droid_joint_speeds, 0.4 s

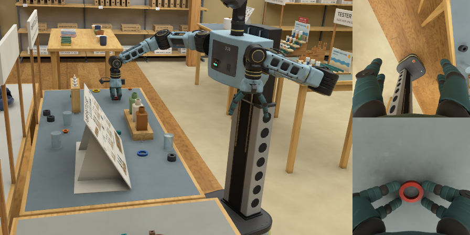R joints 77 75 -103 69 -83 65 -82, 434 -558 -5, -1 0 -100, -27 -96 0, 35, tips 19 -26 110, 19 25 110, -19 26 110, -19 -26 110. L joints 115 107 -94 131 -83 109 -11, 295 409 229, 0 0 -100, 80 -59 0, 112, tips 19 66 131, 19 -66 131, -19 -66 131, -19 66 131. Torso joints 681. Base. Camera 1271 1475 728, -49 -80 -35, -86 51 5

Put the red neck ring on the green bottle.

[0.00, 0.00, 0.00, 0.00, 0.00, 0.00, 0.00, 0.82, 0.000, 0.015, -0.001, 0.000, -0.014, 0.000, 0.000, -0.016, 0.000, 0.000, 0.015, 0.000, 0.00, 0.00, 0.00, 0.00, 0.00, 0.00, 0.00, 0.00, 0.000, 0.000, 0.000, 0.000, 0.000, 0.000, 0.000, 0.000, 0.000, 0.000, 0.000, 0.000, 0.000, 0.000, 0.000, 0.000]
